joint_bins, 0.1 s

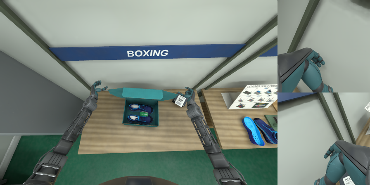R joints -11 31 -7 92 -28 -18 135, 565 -383 255, 77 46 -45, 51 -86 0, 47, tips 14 4 124, 15 89 125, 6 43 74, -10 40 66. L joints 2 33 -20 84 -32 -14 144, 618 317 259, 71 -58 -40, -63 -77 1, 70, tips 15 -5 124, 21 -89 126, 4 -89 125, -13 -89 122. Torso joints 686. Base. Head 0 66. Camera 220 0 977, 41 0 -91, 0 -100 0

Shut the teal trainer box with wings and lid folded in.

123 123 130 133 123 127 128 125 128 128 128 128 128 128 128 128 128 128 128 128 123 129 127 136 124 121 131 185 128 128 128 128 128 128 128 128 128 128 128 128 128 128 128 128 128 128
